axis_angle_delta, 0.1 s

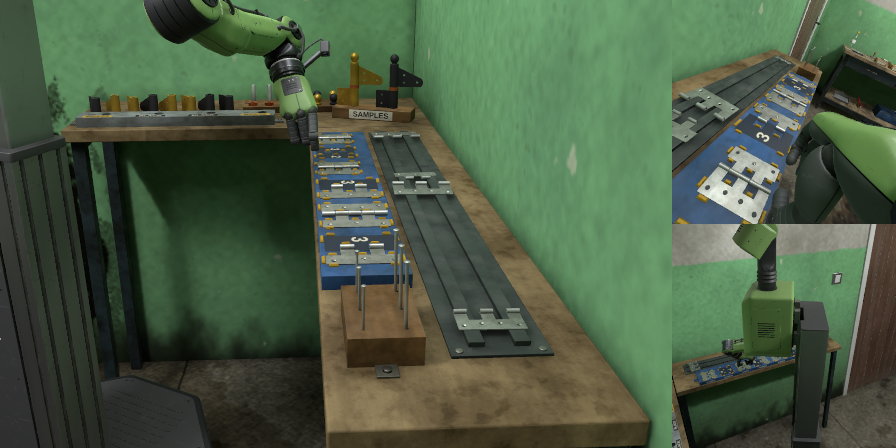R 224 -443 57, 10 -20 -98, -84 -54 3, 18, tips 16 23 107, 17 69 107, 6 43 74, -10 40 66. Base. Camera -861 -1035 406, 83 42 -37, 45 -89 0

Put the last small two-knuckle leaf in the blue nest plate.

position: -0.2 0.6 0.3; rotation: -0.15 -0.99 0.00 2.2; gripper: 1.8; thumb: 0.0 0.0 -0.1; index: 0.0 -0.1 0.0; middle: 0.0 0.0 -0.1; ring: 0.0 0.0 -0.1
base: 0.0 0.0 0.0
